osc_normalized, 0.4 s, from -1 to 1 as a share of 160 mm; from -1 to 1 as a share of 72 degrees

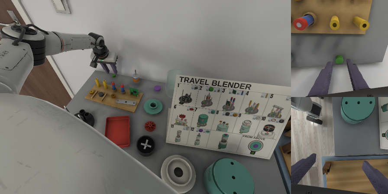R 371 -319 963, 0 0 -100, 98 18 0, 128. L 565 618 809, 31 15 -94, -45 89 0, 40. Base. Head 36 49. Camera 133 46 1359, 53 39 -75, 59 -81 0

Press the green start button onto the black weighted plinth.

[0.000, 0.000, 0.000, 0.000, 0.000, 0.000, -1.00, 0.070, 0.029, -0.126, 0.000, 0.000, 0.000, 0.38, 0.000, 0.000, 0.000, 0.000, 0.000]
